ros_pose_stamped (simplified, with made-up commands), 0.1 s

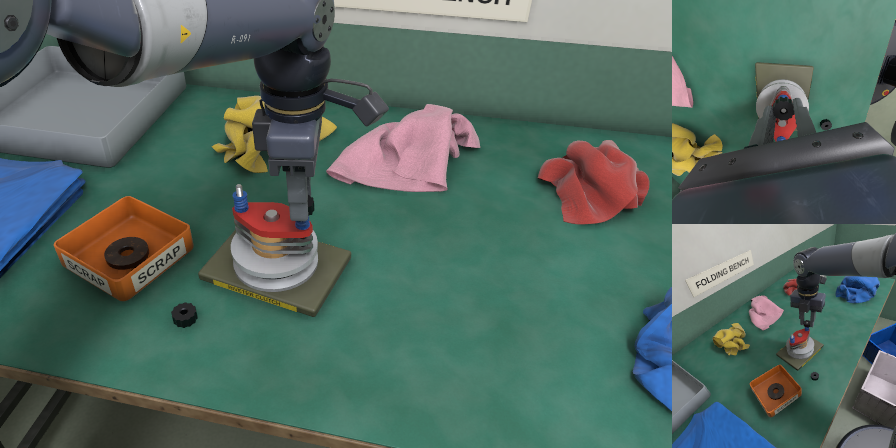R 563 -123 129, 0 0 -100, -98 -21 1, 28. Camera 37 -313 559, 74 21 -64, 27 -96 0
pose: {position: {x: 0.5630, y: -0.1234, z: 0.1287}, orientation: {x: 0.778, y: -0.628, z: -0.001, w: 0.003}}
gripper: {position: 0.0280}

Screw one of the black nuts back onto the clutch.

pose: {position: {x: 0.5636, y: -0.1232, z: 0.1281}, orientation: {x: 0.767, y: -0.641, z: 0.003, w: 0.002}}
gripper: {position: 0.0000}
